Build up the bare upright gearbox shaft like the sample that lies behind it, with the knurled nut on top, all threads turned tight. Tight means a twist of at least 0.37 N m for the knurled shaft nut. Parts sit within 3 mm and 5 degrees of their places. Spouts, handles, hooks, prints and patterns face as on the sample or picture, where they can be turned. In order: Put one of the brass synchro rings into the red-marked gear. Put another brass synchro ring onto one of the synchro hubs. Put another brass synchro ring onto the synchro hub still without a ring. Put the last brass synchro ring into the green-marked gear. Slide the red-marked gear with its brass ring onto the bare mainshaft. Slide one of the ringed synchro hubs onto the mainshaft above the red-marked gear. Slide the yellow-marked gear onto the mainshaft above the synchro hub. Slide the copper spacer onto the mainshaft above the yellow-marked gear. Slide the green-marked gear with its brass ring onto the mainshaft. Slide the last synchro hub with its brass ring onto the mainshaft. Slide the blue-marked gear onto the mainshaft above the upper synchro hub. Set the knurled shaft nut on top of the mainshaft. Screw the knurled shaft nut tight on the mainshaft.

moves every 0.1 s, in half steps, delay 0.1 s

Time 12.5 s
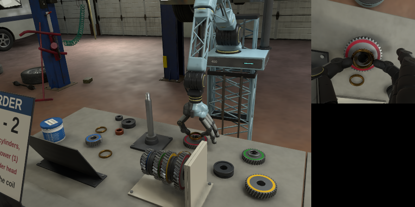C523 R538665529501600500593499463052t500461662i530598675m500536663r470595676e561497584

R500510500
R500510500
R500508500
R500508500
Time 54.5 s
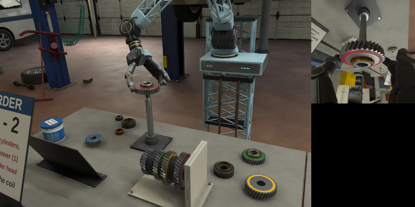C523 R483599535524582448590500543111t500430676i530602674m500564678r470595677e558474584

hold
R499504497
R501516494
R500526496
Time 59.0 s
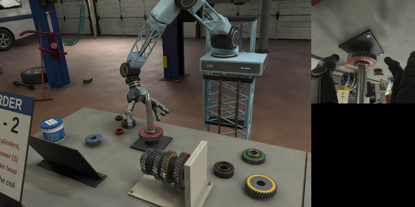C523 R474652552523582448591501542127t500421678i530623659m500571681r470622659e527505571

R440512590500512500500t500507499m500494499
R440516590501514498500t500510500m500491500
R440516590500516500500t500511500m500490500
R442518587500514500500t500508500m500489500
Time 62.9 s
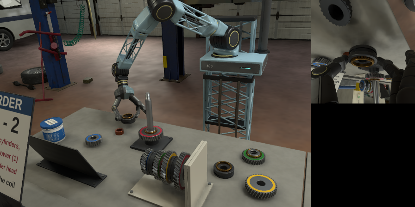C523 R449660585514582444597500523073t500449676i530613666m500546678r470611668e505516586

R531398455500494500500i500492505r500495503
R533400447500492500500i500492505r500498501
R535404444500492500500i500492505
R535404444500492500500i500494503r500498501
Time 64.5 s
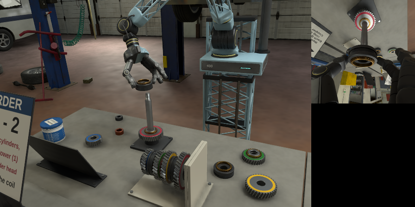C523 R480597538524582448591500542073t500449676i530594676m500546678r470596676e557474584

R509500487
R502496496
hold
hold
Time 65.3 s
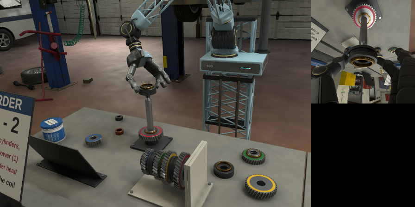C523 R483601534524582448590500543073t500449676i530594676m500546678r470595676e558475582

R499528502
R501528503
R501530503
R501530503
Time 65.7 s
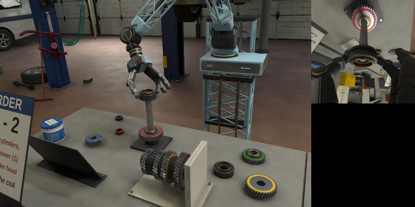C523 R482608534524582448590500543073t500449676i530594676m500546678r470595676e555478579

R499530502
R499536502
R500556500
R500574500
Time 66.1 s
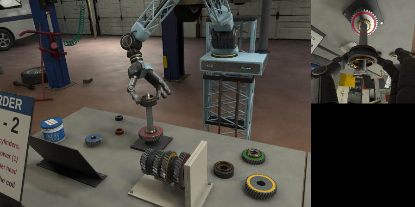C523 R482615534524582448590500543073t500449676i530594676m500546678r470595676e552481576

R500602500e464558458
R500616500
R502614501
R502606501
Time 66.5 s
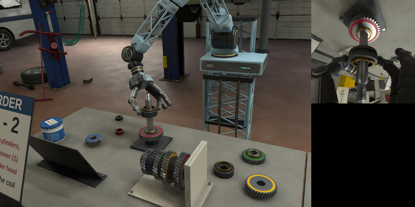C523 R482631534524582448590501543073t500450676i530594676m500546678r470595676e546490570

R500584500
R499552502
R501536503502498501500
R500540500502494501500
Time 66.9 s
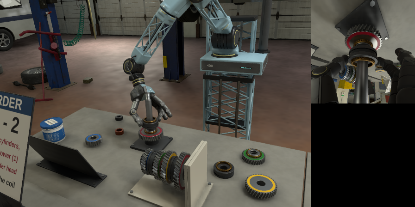C523 R482644534524582447590501543073t500450676i530594676m500546678r470595676e539499566

R500532500502484501500
R500520500503472499500
R496518498503462499500
R496516498503460499500
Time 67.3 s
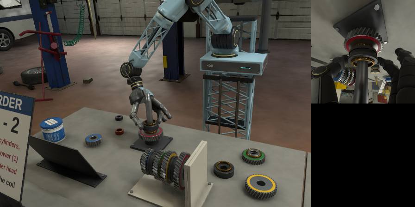C523 R482647534531582452584501555073t500450676i530594676m500546678r470595676e537503564

R498514499502466501500
R498512499502474501500
R498510499500484500500
hold
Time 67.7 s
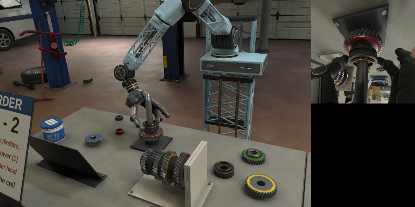C523 R482648533540582459570501571073t500450676i530594676m500546678r470595676e534508563

R499510502
hold
R499508502502500501500
R499510502502506501500
R501510503502514501500
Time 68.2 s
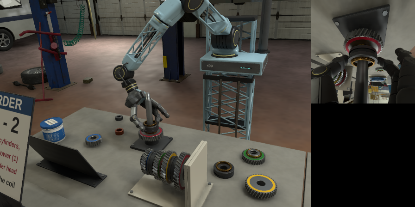C523 R482648533541582459570501571073t500450676i530594676m500546678r470595676e533508563

R502510501502524501500
R504508502502530501500
R504508502500534500500
R504508502501534498500e514488499
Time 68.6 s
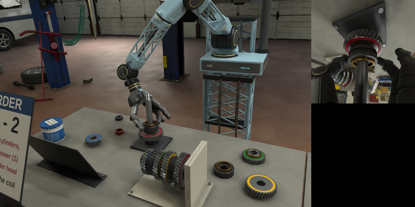C523 R482649533533582453581501559073t500450676i530594676m500546678r470595676e535506564

R504506502501530498500
R502506501502522501500
R501506503502514501500
hold
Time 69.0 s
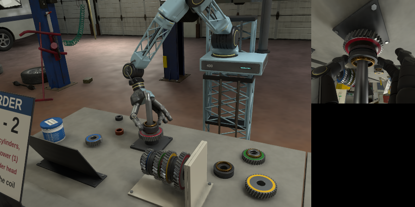C523 R482649534525582448590501545073t500450676i530594676m500546678r470595676e537503564

hold
R499504502500494500500
R497504501500486500500
R498504499500476500500
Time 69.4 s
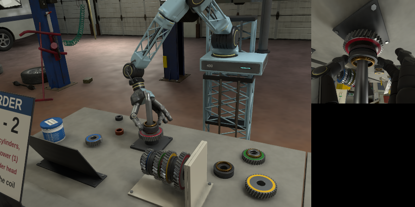C523 R482649534526582449589501546073t500450676i530594676m500546678r470595676e537503564

R498504499502470501500
R496504498502466501500
R496504498503466499500
R497502501501470498500
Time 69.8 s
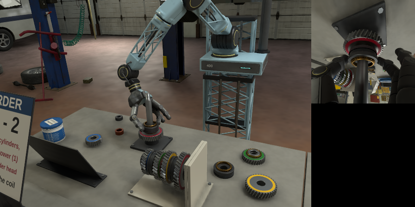C523 R482649533535582455578501563073t500450676i530594676m500546678r470595676e535506563

R497502501500478500500
hold
R499502502502494501500
hold
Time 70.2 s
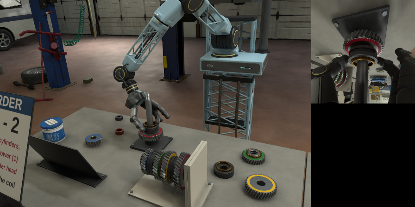C523 R482649533541582459570501571073t500450676i530594676m500546678r470595676e533509562

hold
R500504500t500525496m500463491
R500502500t500508499m500487498
Rt500499500m500500501
hold
Rt500499500m500499500
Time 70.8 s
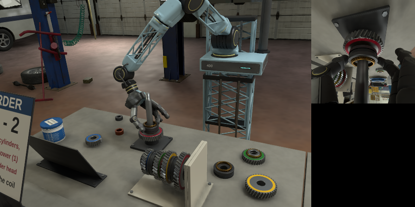C523 R482649533541582460570500572076t500449676i530594676m500548678r470595676e533509562

Rm500500499
Rt500497501m500502500
R499500502t500489501i500510495m500507500r500510495
R489494512t500483500i500517491m500511500r500517491
R475484525t500487500i500517490m500511500r500519489
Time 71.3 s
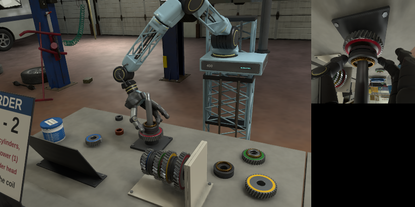C523 R482650533541582460569500572084t500444677i530597675m500551678r470597676e533509562

R457468542t500492499i500516489m500507500r500515490
R450452550t500492499i500514489m500507500r500510492
R481430522t500490500i500511492m500509500r500507494
R524416481t500491500m500509500r500507494
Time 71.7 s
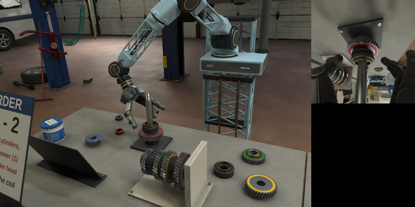C523 R474644541541582460569500572110t500430676i530618662m500563678r470618663e530507566

R555408453500498500500i500503498
R564412444t500498500
R565422442t500501500
R570430438t500502500
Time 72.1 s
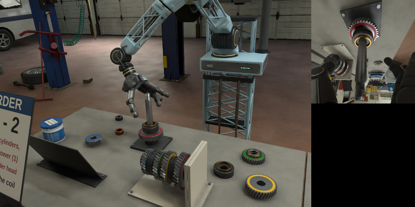C523 R482626534541582461569501572126t500422676i530625657m500571678r470625657e541495569

R578442431t500503500e574458502
R582454428e573466499
R584468425t500503500
R588478422
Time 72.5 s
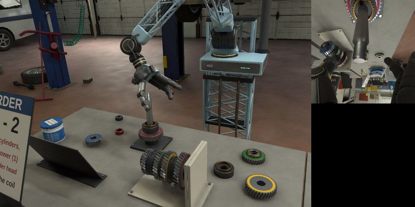C523 R497614521541582461569500572124t500424676i530624658m500571678r470625657e557485569

R590488422
R590494422498498499500
R588498422
R588498422
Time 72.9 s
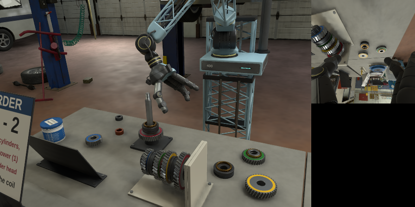C523 R516611505541582461569500573122t500426676i530624658m500571678r470625657e569481569

R588500422
R589500423
R590502422e552506483
R588506422
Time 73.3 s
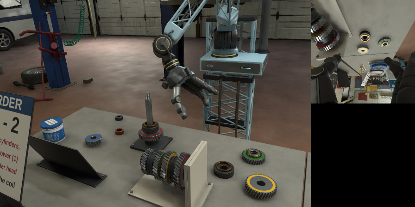C523 R534611489542582461568500573122t500426676i530624658m500571678r470625657e579481566

R588514422
R584524425
R582538428
R580552432
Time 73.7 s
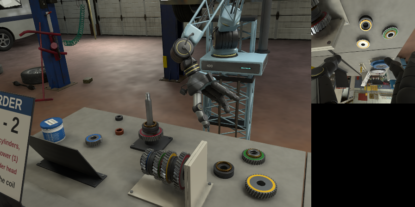C523 R552613474542582461568500573122t500426676i530624658m500571678r470625657e588484562

R574564435
R565576442
R557588449
R553594453498498499500
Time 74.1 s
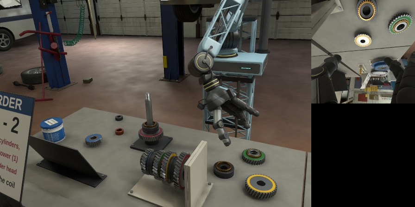C523 R567626460542582461568500573122t500426676i530624658m500571678r470625657e594493553

R552598455
R546598457e517574452
R544596460
R540588465
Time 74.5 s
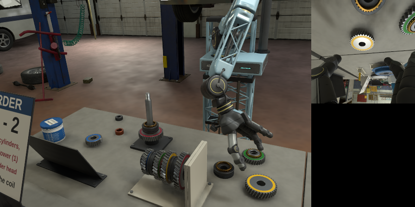C523 R578645451543582462567499574122t500426676i530624658m500571678r470625657e597507543

R529568472
R518546484
R506522494
R503506499
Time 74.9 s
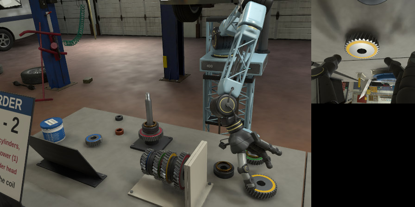C523 R585660445543582462567500574122t500426676i530624658m500571678r470625657e599519537

hold
hold
R497508496m500499500
R497518494t500501500m500498500
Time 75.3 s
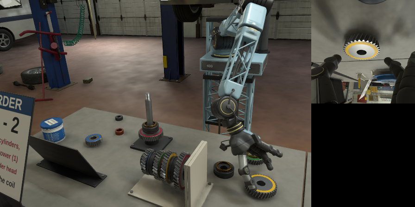C523 R585661445543582461568500574122t500426676i530624658m500571678r470625657e599519537

R497526496t500508501i500498501m500487501r500498502
R499526497t500501500i500501499m500499500r500500499
R500524500t500506500i500500499m500492500r500499501
R499522502t500498499i500505496m500506499r500502498
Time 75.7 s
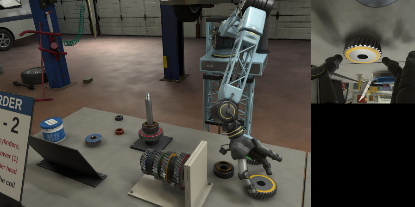C523 R585665444543582461567500574111t500430677i530620661m500564679r470623658e598523535

Rr500504496
Rr500503497
R498498499r500503497
hold
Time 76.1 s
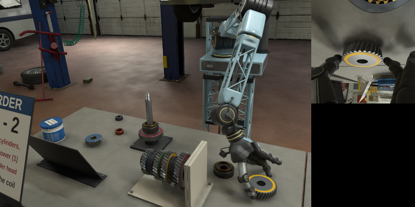C523 R585668444543582461568500574117t500429676i530623659m500569678r470622659e598525534

Rt500504500i500502498m500498500r500503497
Rt500506500m500495500
R499500502m500495500
R500502500t500503500m500495500r500503497
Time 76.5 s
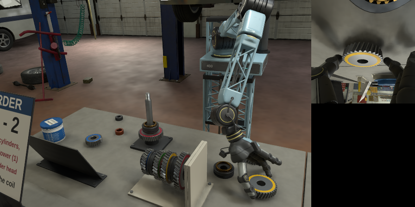C523 R585668444543582461568500574113t500431676i530623659m500568678r470622660e598525534

Rm500495500
Rt500496500m500495500
Rm500495500
Rt500501500m500499500
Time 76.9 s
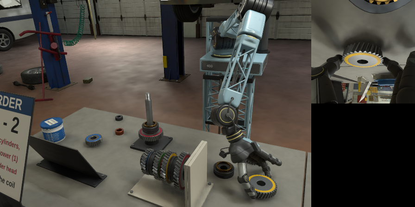C523 R585668444543582461568500574107t500431676i530622659m500561678r470621661e598525534

Rt500514501i500500499m500482500r500502498
Rt500526500i500497503m500463496r500499501
Rt500533498i500494505m500450491r500495504
R500496500i500493505r500493505
Rt500534496i500492506m500450489r500492506
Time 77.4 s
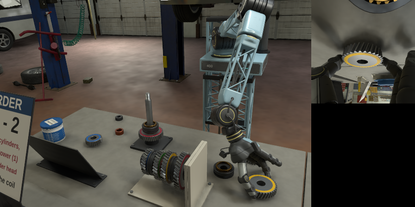C523 R585669444543582461567500574100t500435676i530618663m500559678r470618663e598525534

R500494500t500534497i500492505r500492505
R499488502i500492505r500492505
R499476502
R499460502i500493504r500493504
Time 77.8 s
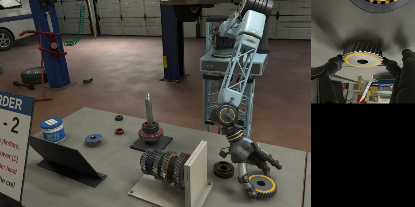C523 R585668444543582461568500574099t500436676i530608670m500559678r470607670e598525534

R495436509
R487416520500502500500i500495503r500495503
R474406540500504500500i500496502r500496502
R462410561500506500500
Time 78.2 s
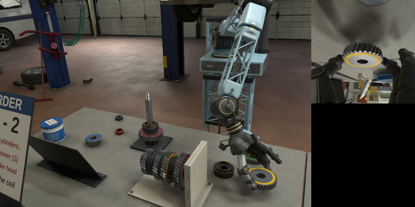C523 R584658445542582461568500573099t500436676i530601674m500559678r470601674e599517538

R452426576500506500500
R446436582500506500500i500498501r500498501
R442444587500508500500
R436442584500508500500
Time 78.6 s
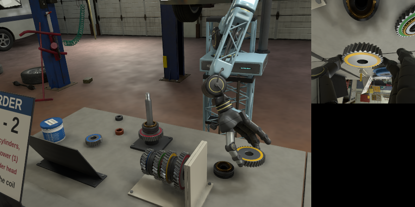C523 R575643459540582459571501570099t500436676i530598675m500559678r470598675e596501547

R431442581502508501500
R428442575503508499500
R423442570501508498500e476458539
R422442569501508498500e476462537
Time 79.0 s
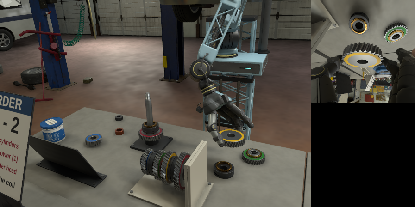C523 R562633475537582456576501566099t500436676i530597676m500558678r470597676e591489557

R419442565500508500500e473464538
R417442562502508501500e469466540
R415442561502508501500
R413440560500508500500
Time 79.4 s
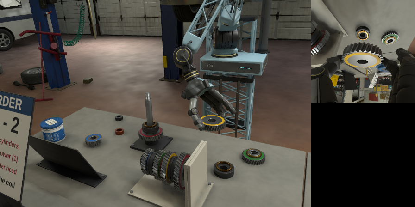C523 R546622488535582454579500561099t500436676i530597676m500558678r470597676e586481565

R416442559500508500500
R416442559500508500500
R417442560500508500500
R417442560500508500500
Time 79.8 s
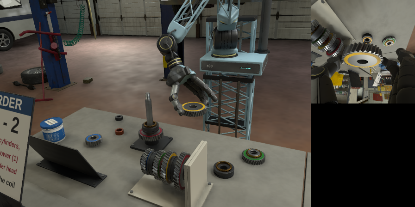C523 R528611499532582452583500556099t500436676i530597676m500558678r470597676e580475573

R415442561500508500500
R416444559500508500500
R415448561502508501500
R416454563500508500500e473496517
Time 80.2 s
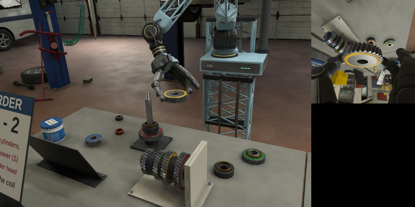C523 R511600511530582451586500552099t500436676i530597676m500558678r470597676e574471580

R415470568500508500500e466502509
R416486571500508500500
R424498566500508500500
R436504559500508500500
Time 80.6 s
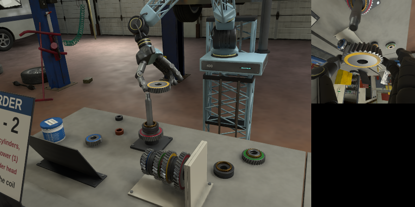C523 R494595524527582449588500547099t500436676i530597676m500558678r470597676e567471582

R455504541
R472502526
R486498513499502502500
hold
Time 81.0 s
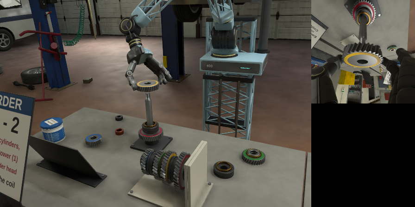C523 R483597533525582448590500544099t500436676i530597676m500558678r470597676e560474582

hold
hold
R501506503504500502500
R501518503505500503500
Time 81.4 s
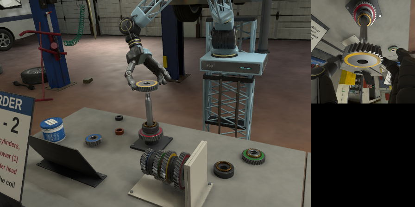C523 R483597533524582448590500543099t500436676i530597676m500558678r470597676e559474582

R502528501
R502528501
R500530504
R500528504
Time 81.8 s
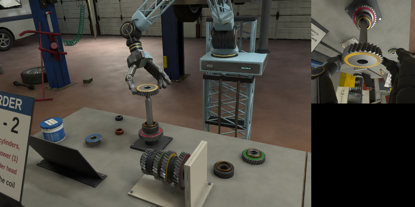C523 R483603533524583450590500543099t500436676i530597676m500558678r470597676e559476580

R501528503
R502530501
R501536503
R499548502
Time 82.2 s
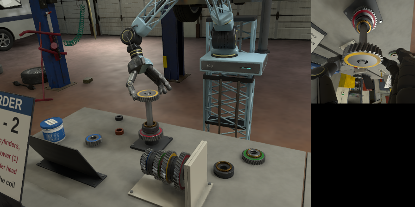C523 R483610533524583450590500543099t500436676i530597676m500558678r470597676e556479577

R499568502
R499582502
R501588503e466556461
R500584504e468556462
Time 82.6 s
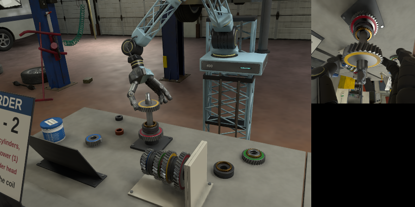C523 R483624533524583450590500543099t500436676i530597676m500558678r470597676e550486572

R501568503e474546472
R501548503e479530484
R498526504e486518492
R499516502e491512495
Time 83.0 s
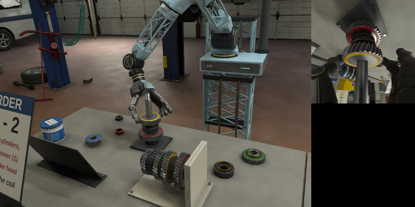C523 R483639533524583450590500543099t500436676i530597676m500558678r470597676e544496565

R499506502e496506498
R501498503
hold
hold
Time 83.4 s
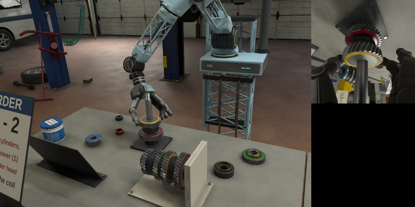C523 R483642534524583450590500543099t500436676i530597676m500558678r470597676e543498565

R502500501t500517500m500474498
Rt500501500m500500501
R500498500t500499500m500501500
hold
Rt500499500
Rm500499500
Rt500495501i500502499m500504500r500502499
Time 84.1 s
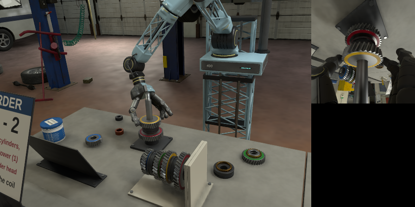C523 R483642534523583450590500543105t500433676i530597676m500561678r470597676e543498564

R500498504t500490501i500514492m500511500r500514492
R494494515t500490500i500520487m500512500r500520487
R487488529t500494499i500520486m500507499r500520486
R477478551t500498499i500514489m500502500r500514489
R466472570i500509493r500509493
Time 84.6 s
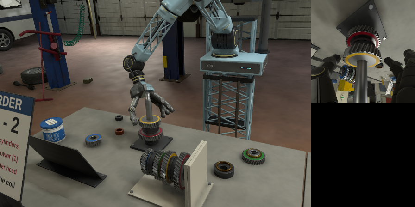C523 R481641536523583450590501543125t500424676i530615665m500572678r470615665e542497566

R449478582500502500500t500501500r500505496
R437494579500506500500t500499500i500503498m500498500r500503498
R425524564501508498500t500503500m500495500
R419542549499512497500t500506500m500492500
